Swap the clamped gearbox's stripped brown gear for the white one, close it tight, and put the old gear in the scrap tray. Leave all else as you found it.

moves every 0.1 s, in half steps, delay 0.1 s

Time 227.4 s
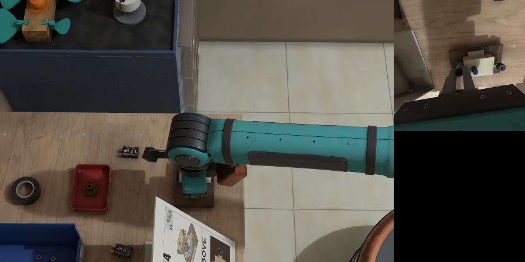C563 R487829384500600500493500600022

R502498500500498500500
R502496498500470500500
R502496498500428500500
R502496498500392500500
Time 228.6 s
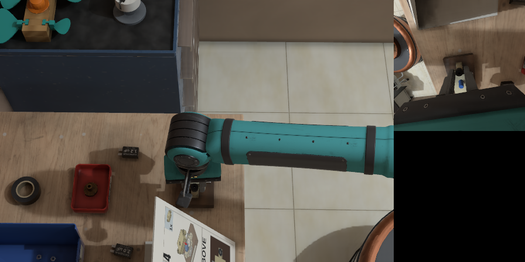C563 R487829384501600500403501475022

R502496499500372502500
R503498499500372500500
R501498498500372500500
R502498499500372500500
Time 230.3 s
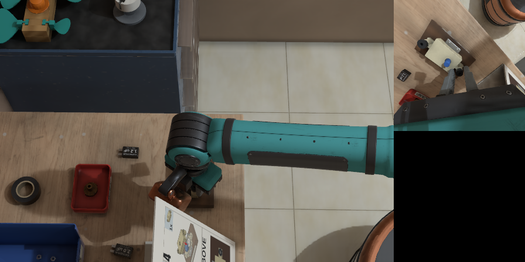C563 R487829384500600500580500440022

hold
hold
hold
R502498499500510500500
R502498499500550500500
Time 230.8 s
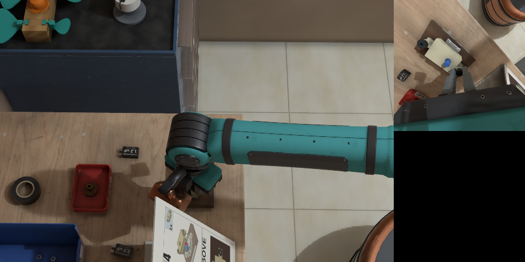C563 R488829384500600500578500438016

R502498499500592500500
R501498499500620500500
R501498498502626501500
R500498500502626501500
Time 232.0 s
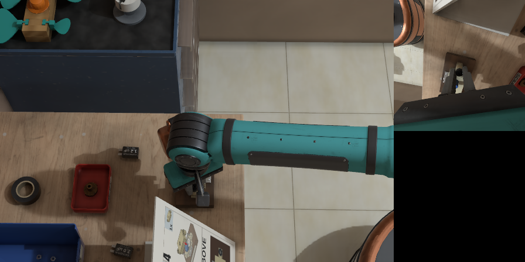C563 R487829384500600500401500484016

R502498501502628501500
R502498500500628500500
R502498500500628500500
R502498499500628500500
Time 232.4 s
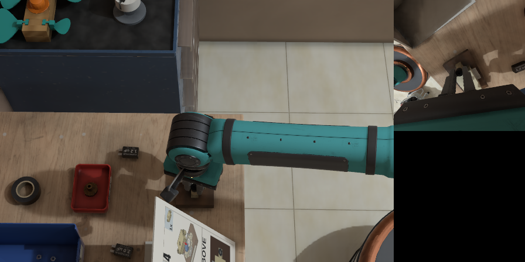C563 R487829384500600500420500560016

R502498499500628500500
R501498499500628500500
R503498500500616500500
R502496501500578500500
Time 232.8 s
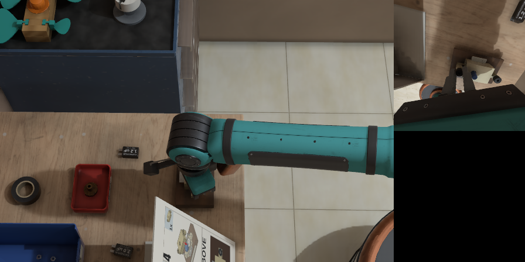C563 R487829384500600500483500599016

R502496500500538500500
hold
hold
hold
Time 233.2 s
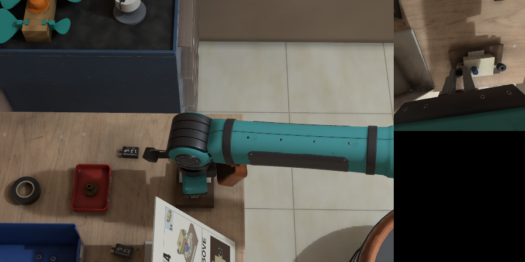C563 R487829384500600500492500600016

R502496500500498500510
R502496500500498500506
hold
R502498498
R502498498500490500500
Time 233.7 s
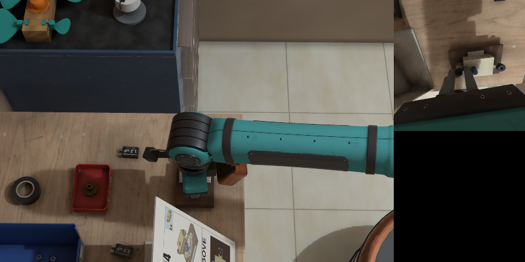C563 R487829384500600500492500600022

R502498498500452500500
R502498498500410500500
R502498498500382500500
R503498499500374500500
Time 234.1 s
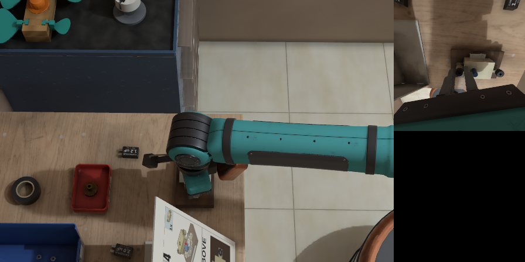C563 R487829384500600500458500591022

R501498498500372500500
R501498499500372500500
R502498499500372500500
R502496499501372502500
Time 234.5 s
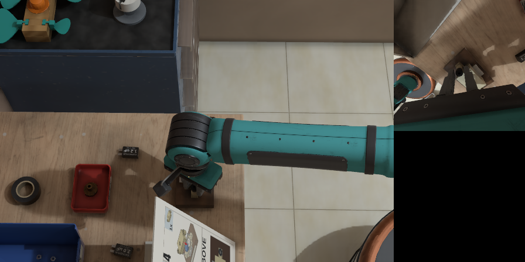C563 R487829384501600500403501524022

R502496500500370502500
R502496500500372502500
R502498500500372500500
R503498499500372500500
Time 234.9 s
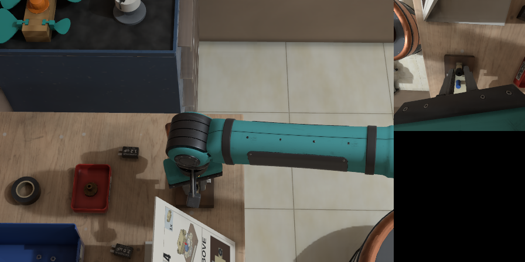C563 R487829384500600500415500447022

R503498499500372500500
R503498497500372500500
R502498499500372500500
R502498499498372501500
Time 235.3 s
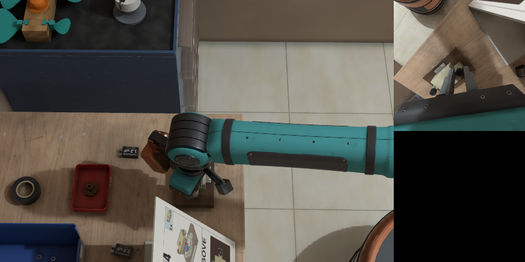C563 R487829384500600500469500405022

R502496500498372500500
R502496500498372500500
R502496498500372500500
R503498499500382500500
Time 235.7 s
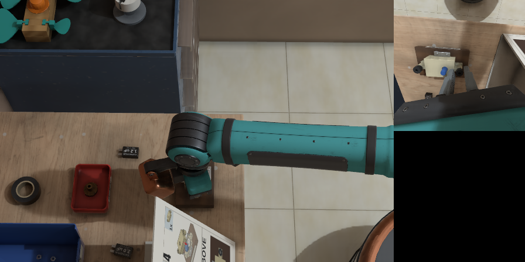C563 R487829384500600500546500411022

R503498499500420500500
hold
hold
hold
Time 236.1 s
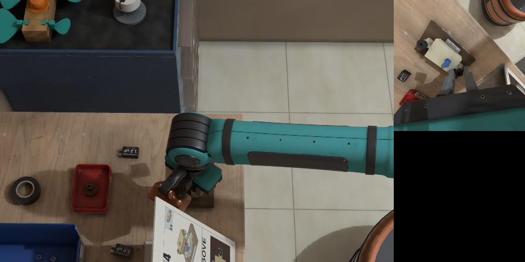C563 R488829384500600500581500441022

R502498499500500500489
hold
hold
hold
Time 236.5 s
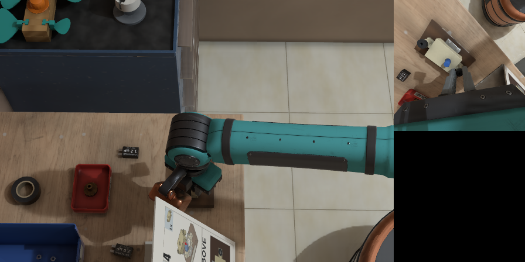C563 R488829384500600500581500441016

hold
R502498499500528500500
R502498499500570500500
R502498499500608500500
R501498499501624501500
R501498498502628501500
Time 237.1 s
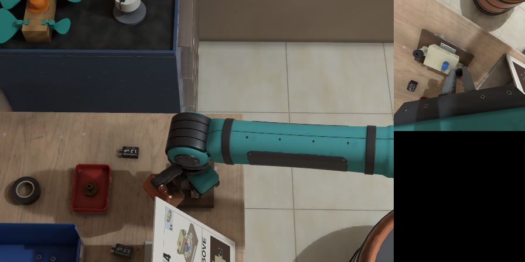C563 R488829384501600500538499408016

R501498498502628501500
R500498500502628500500
R502498500502628500500
R502498500502628502500
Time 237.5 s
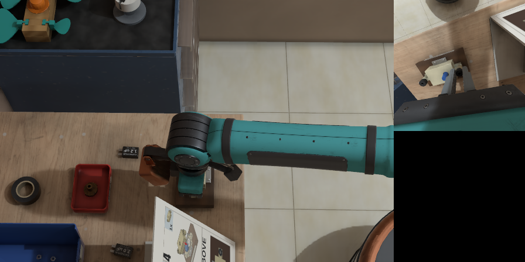C563 R488829384501600500470500405016

R502498499501628502500
R502498499501628502500
R501498499500628500500
R500498500500628500500
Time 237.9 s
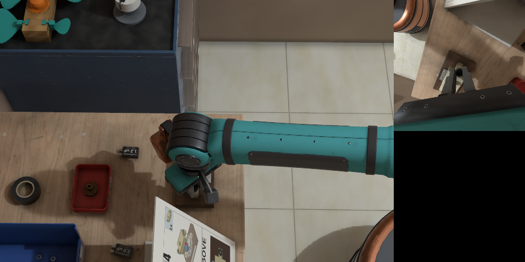C563 R488829384500600500411500455016

R502498501500628500500
R502498500500628498500
R502498500500628500500
R502498500500628500500
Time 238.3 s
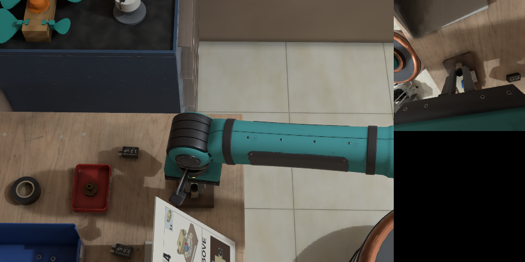C563 R487829384500600500405500533016

R502498499500628500500
R502498499502628499500
R503498500501626499500
R503498499500600500500
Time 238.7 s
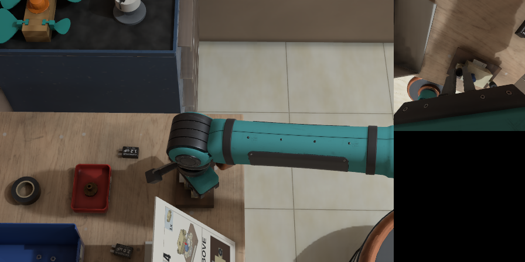C563 R487829384500600500457500590016

R503498499500558500500
hold
hold
hold
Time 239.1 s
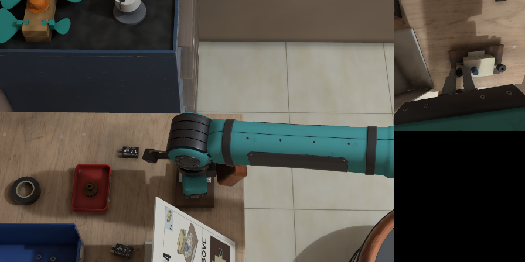C563 R487829384500600500491500600016

R502496500500498500510
R502496500500500500506
hold
R502498498500500500500
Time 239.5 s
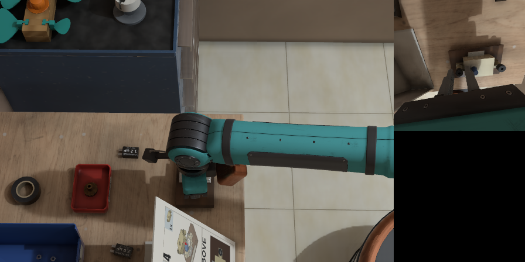C563 R487829384500600500491500600022

R502498498500488500500
R502498498500450500500
R502498498500410500500
R502498500500382500500
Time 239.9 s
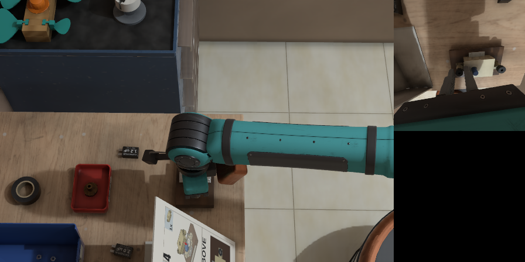C563 R487829384500600500475500597022

R503498499500374500500
R503496499500372500500
R501496499500372500500
R502496499498372501500
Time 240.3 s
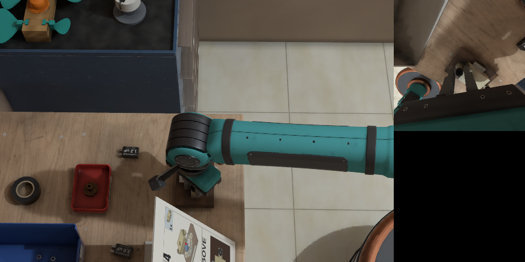C563 R488829384500600500409500542022

R502498499498372501500
R502498500500372500500
R502498500500372502500
R502498498500372502500
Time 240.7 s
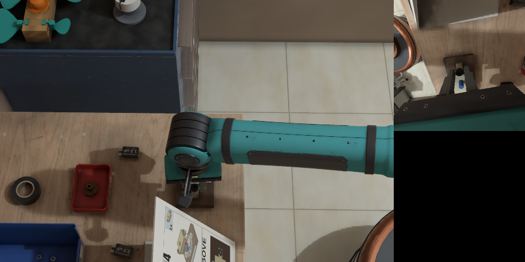C563 R487829384501600500403500474022

R503498499499372502500
R503496499500372500500
R501498499500372500500
R502498499500372500500
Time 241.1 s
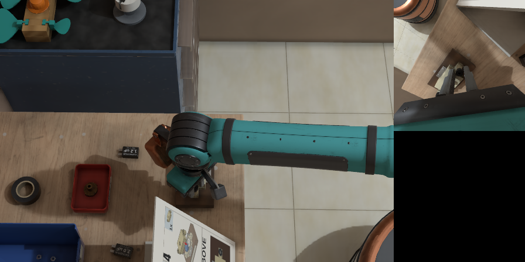C563 R487829384500600500451500413022

R502498499501372502500
R502496500500372502500
R502496500500372500500
R502498498498372500500
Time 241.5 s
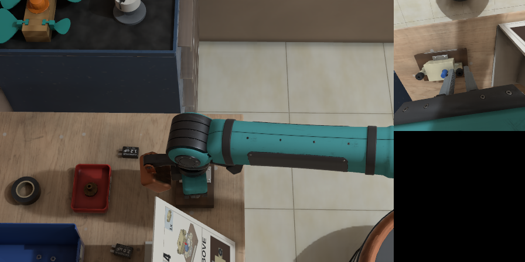C563 R488829384500600500529500404022

R503498499498382499500
R503498499500420500500
R501496499500462500500
R502498499
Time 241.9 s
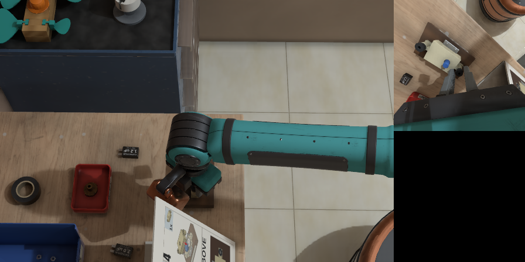C563 R488829384500600500580500440022

hold
hold
hold
R502496499500500500478
hold
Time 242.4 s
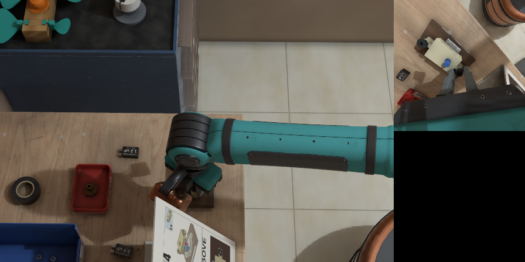C563 R488829384500600500581500441022

hold
R502498499
hold
R502498499500526500500
R502498499500566500500
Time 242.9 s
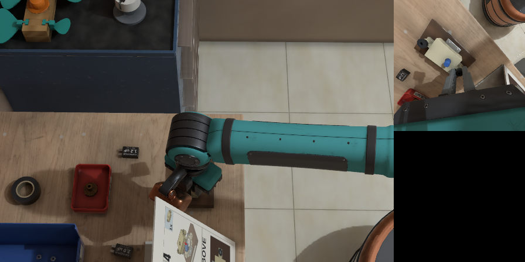C563 R488829384500600500576500435016

R502498499500602500500
R501498499500616500500
R501498498500620500500
R503498499500620500500
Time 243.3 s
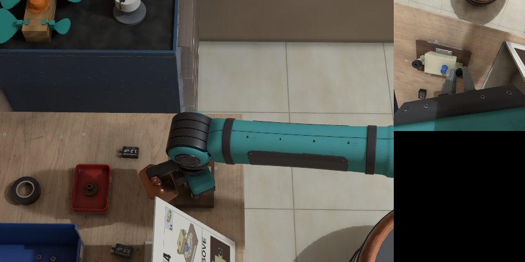C563 R488829384500600500524500403016

R502498499500620500500
R502498500500620500500
R502498500500620500500
R502498499500620500500
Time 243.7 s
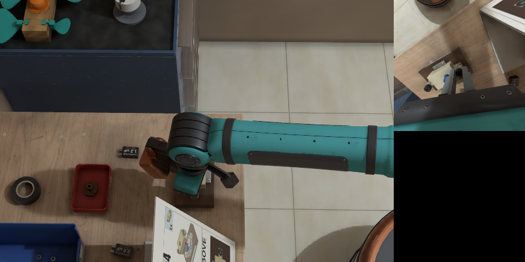C563 R488829384500600500452500412016

R502498499502620499500
R502498499502620499500
R501498498501620498500
R503498499500620500500
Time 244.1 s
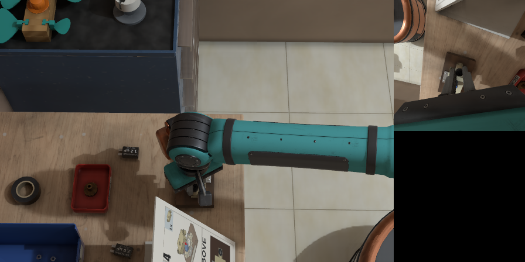C563 R487829384500600500405500469016

R502498501500620500500
R502498500500620498500
R502498500500606498500
R502498500500582500500
